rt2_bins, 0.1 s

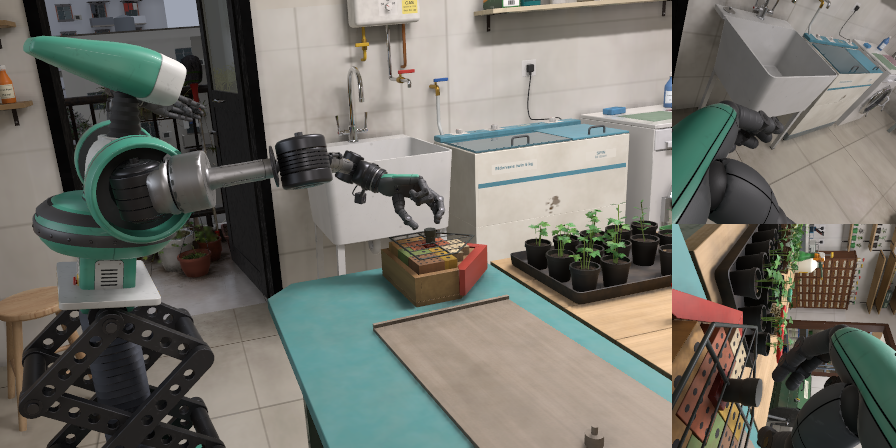R 658 -217 928, -1 -78 -62, 97 -15 17, 41, tips 15 19 124, 24 74 125, 6 75 126, -10 40 66, -21 39 59. L 323 485 1175, 76 -47 -45, -50 -87 7, 96, tips 15 12 123, 21 -106 124, 4 -106 125, -13 -107 122, -28 -104 102. Base. Camera -53 -1352 1324, 38 88 -28, 90 -42 -8

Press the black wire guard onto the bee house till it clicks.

0 125 128 126 129 127 127 148 128 128 128 128 128 128 128 128 128 128 128 128 128 128 128 128 128 128 128 128 128 0 128 128 128 128 128 128 128 128 128 128 128 128 128 128 128 128 128 128
